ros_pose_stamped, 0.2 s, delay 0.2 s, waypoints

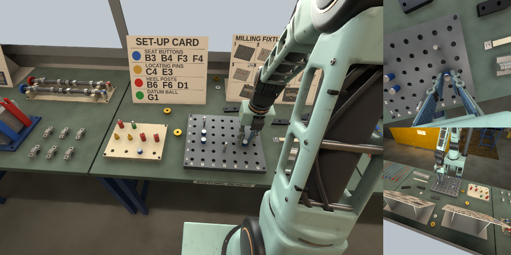R 410 -43 51, 0 0 -100, -2 -100 0, 22. Base. Camera -4 139 625, 63 4 -77, 6 -100 0
pose: {position: {x: 0.4095, y: -0.0435, z: 0.0511}, orientation: {x: 1.000, y: -0.008, z: 0.001, w: 0.002}}
gripper: {position: 0.0218}
base: {forward: 0.0000, left: 0.0000, turn_left: 0.000}

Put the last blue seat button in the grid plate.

pose: {position: {x: 0.4091, y: -0.0369, z: 0.0874}, orientation: {x: 1.000, y: 0.000, z: 0.000, w: 0.000}}
gripper: {position: 0.0267}
base: {forward: 0.0000, left: -0.0001, turn_left: 0.000}
